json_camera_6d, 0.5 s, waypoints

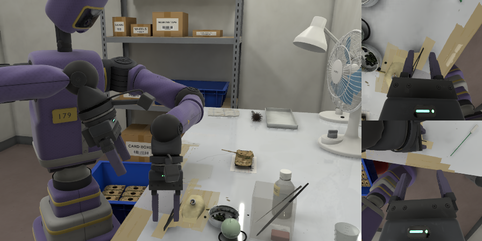R -115 81 619, 38 89 27, 4 28 -96, 60. L -31 195 648, 0 100 -7, -100 0 -2, 31. Camera 397, 0 -96 -28
{"right": {"position": [-0.115, 0.081, 0.619], "rotation": [0.926, -0.372, -0.067, 0.042, 0.276, -0.960], "gripper": 0.060}, "left": {"position": [-0.031, 0.195, 0.648], "rotation": [0.016, -0.067, -0.998, -1.000, -0.005, -0.016], "gripper": 0.031}}

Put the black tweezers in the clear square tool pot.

{"right": {"position": [-0.115, 0.080, 0.619], "rotation": [0.926, -0.372, -0.066, 0.042, 0.275, -0.961], "gripper": 0.060}, "left": {"position": [-0.030, 0.210, 0.652], "rotation": [0.014, -0.066, -0.998, -1.000, 0.003, -0.014], "gripper": 0.031}}
